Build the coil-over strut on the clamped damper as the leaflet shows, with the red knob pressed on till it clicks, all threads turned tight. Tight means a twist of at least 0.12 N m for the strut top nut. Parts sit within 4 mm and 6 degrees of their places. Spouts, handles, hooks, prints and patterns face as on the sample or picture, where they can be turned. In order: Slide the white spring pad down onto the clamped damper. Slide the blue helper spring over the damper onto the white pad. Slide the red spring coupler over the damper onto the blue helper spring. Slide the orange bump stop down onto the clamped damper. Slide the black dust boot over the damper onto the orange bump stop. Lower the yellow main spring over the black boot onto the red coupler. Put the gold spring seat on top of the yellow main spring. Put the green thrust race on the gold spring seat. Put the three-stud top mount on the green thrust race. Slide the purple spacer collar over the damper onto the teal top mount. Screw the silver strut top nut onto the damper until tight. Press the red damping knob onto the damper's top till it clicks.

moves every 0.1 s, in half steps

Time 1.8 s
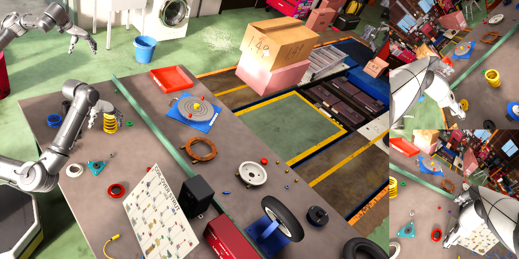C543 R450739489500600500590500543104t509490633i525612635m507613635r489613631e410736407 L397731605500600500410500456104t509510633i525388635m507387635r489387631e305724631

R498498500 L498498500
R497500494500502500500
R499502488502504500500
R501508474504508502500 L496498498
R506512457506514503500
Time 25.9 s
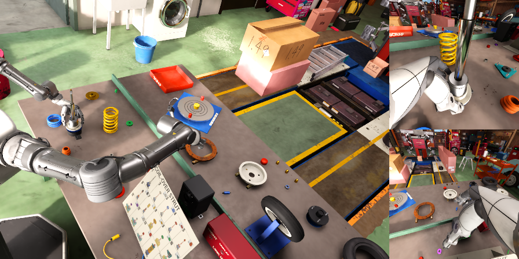C543 R540734477493587549600504506104t509490633i525612635m507613635r489613631e471685377 L391827568524580445410498456054t511497633i516402635m507453580r489457571e280741576

Lt500500501
Lt500498501
Lt500497500
hold
Lt500497500i500504500
Lt500492501i500508501m500500497r500500497
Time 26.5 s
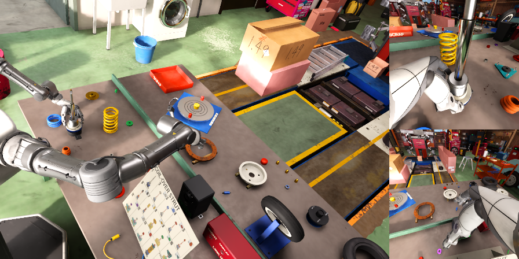C543 R540734477493587549600504506104t509490633i525612635m507613635r489613631e471685377 L391827568525580445410498456051t511495634i516404635m507453580r489457571e280741576

L500498496t500492501i500508501
Lt500494500i500504500m500500496r500500497
Lt499499500i500504500m500500497r500500497
L498500496t499501500i500502500m500500497
Lt499502500r500499498
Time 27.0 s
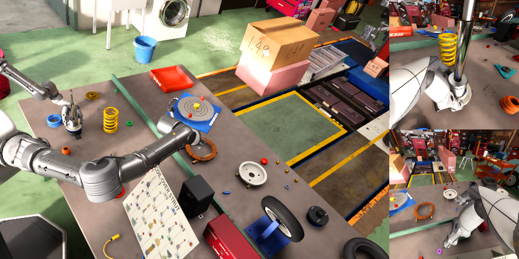C543 R540734477493587549600504506104t509490633i525612635m507613635r489613631e471685377 L391826568525580445410498456043t512491634i516410636m507453575r489457567e280741576

Li500500499r500499500
L496496498t499502500i500499500m500500501
L494490503m500500502r500500502
L489480509i500495500m500500503
L482468518t500502500i500494500m500500505r500501504
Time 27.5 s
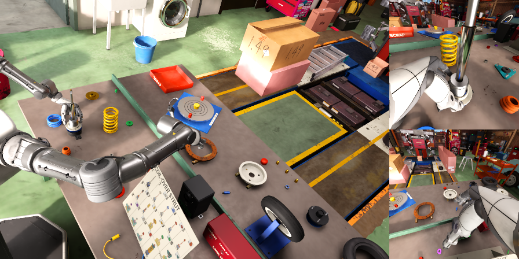C543 R540734477493587549600504506104t509490633i525612635m507613635r489613631e471685377 L390824569525580445410498456047t511493634i516407636m507453577r489456568e280739576

L470462525502500500500
L453462531t500502499
L435468537504500500500t499505500i500496500r500500501
L420478540506500499500t499507500i500493500
L411494537506502501500t499506500e433502476
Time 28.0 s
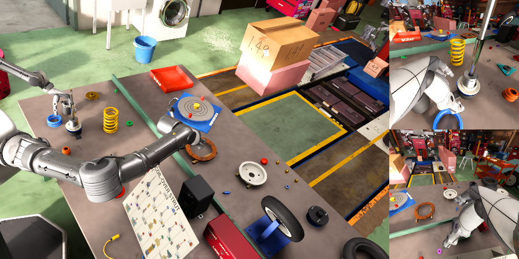C543 R540734477493587549600504506104t509490633i525612635m507613635r489613631e471685377 L375817579525582448410500456058t510499634i516398636m507453580r489457571e266735573

L411508531506502503500e439504476
L418516526506500501500e452508479
L432518521504500502500
L451514515504500502500
L469510507
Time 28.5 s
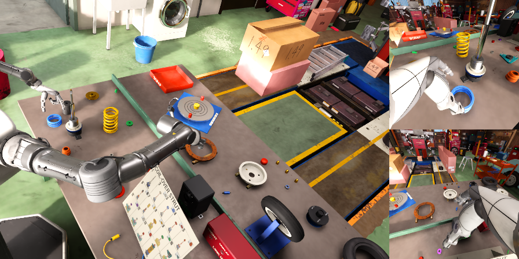C543 R540734477493587549600504506104t509490633i525612635m507613635r489613631e471685377 L358821584524584452410500456060t510501634i516396636m507453580r489457571e254736567

L482504504
L490502501
hold
hold
hold
L500504496
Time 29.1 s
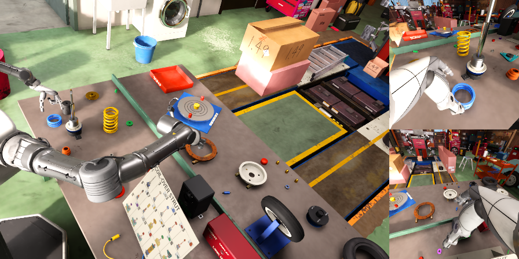C543 R540734477493587549600504506104t509490633i525612635m507613635r489613631e471685377 L357822585523585452410500456060t510501634i516396636m507453580r489457571e252737566

L503512492
L505524485
L508534479
L508540477
L508540479
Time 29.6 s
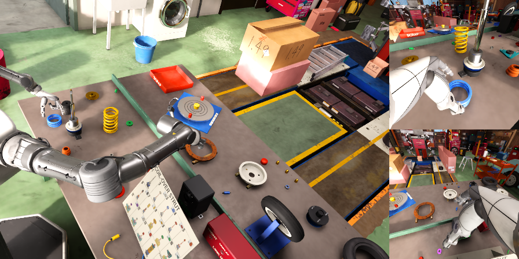C543 R540734477493587549600504506104t509490633i525612635m507613635r489613631e471685377 L358828581523584452410500456060t510501634i516396636m507453580r489457571e254740567

L505534485502500500500
L501526492
L500516496
L498506498
L498502498
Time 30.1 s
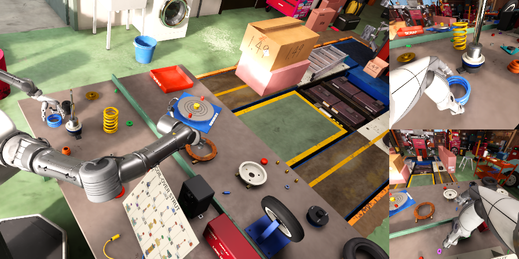C543 R540734477493587549600504506104t509490633i525612635m507613635r489613631e471685377 L359835579523585452410500456060t510501634i516396636m507453580r489457571e256744567

hold
Lt500498500i500502500
Lt501495500i500506500
Lt501491500i500509500
Lt501490500i500510500
Lt500498500i500499500
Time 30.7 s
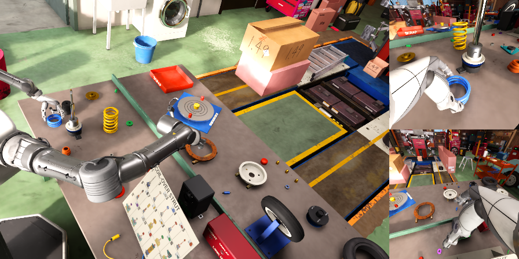C543 R540734477493587549600504506104t509490633i525612635m507613635r489613631e471685377 L359835579523585452410500456049t511494634i516404636m507453580r489457571e256744567

Lt500494500i501507500m500500499r500500499
Lt500485500i501515500m500500496r500500497
Lt501479499i502523499
Lt500479499i501520499m500500497r500500497
Lt501477498i501522498m500500497r500500497
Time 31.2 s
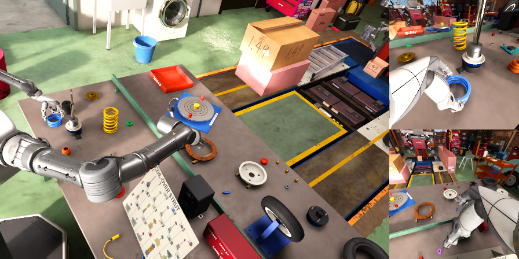C543 R540734477493587549600504506104t509490633i525612635m507613635r489613631e471685377 L359835579523585452410500456047t511493634i517407636m507453576r489457568e256744567

Lt501477498m500500497r500500497
Lt501476498i501520499m500500497r500500497
Lt501477498m500500497r500499497
L498494498t501477498m500500497r500499497
L498486498t501477498m500500497r500499497
